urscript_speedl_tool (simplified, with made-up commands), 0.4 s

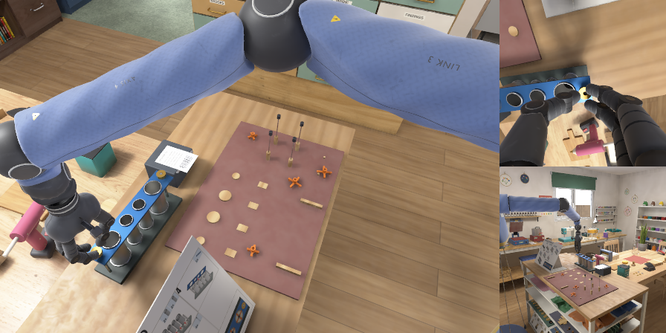R -351 748 367, -1 100 0, -60 0 -80, 7, tips 0 -15 177, 15 14 179, -15 14 178. Base. Camera 909, 2 77 63, 100 -2 0

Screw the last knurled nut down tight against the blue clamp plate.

speedl(in_tool([-0.005, 0.003, 0.001, 0.00, 0.00, -2.02]), a=5)
rq_move(243)
set_thumb([0.000, 0.000, 0.000])
set_index([0.000, 0.000, 0.000])
set_middle([0.000, 0.000, 0.000])
set_base([0.000, 0.000, 0.000])
